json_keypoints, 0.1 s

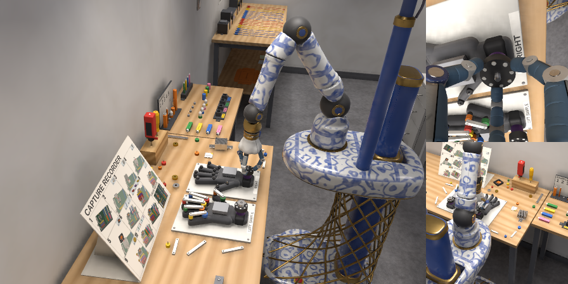R 364 124 88, 1 0 -100, -71 70 -1, 40, tips 0 -28 146, 24 14 146, -25 14 146. Base. Camera 294 1400 1013, 14 -83 -54, -98 -18 3
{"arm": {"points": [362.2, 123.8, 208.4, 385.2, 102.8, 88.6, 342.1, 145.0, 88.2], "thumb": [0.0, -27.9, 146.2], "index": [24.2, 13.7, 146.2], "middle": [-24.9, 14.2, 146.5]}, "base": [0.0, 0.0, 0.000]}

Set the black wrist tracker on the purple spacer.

{"arm": {"points": [362.2, 123.6, 206.9, 384.4, 103.3, 87.2, 343.0, 143.9, 86.7], "thumb": [0.0, -28.9, 146.2], "index": [25.2, 13.7, 146.2], "middle": [-25.9, 14.2, 146.5]}}
